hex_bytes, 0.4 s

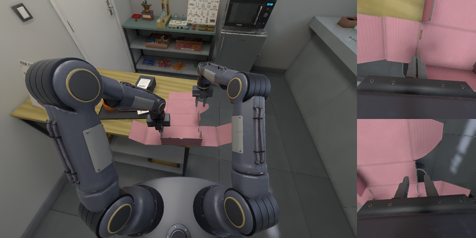R 134 612 544, -1 99 -17, 100 0 -3, 35. L -96 630 376, 0 100 3, 100 0 3, 2. Base. Head 0 54. Camera 717, 0 81 58, 100 0 0

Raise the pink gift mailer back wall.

8077E7A227FF48D7FBAF8800800800800800800FFF800800800800800
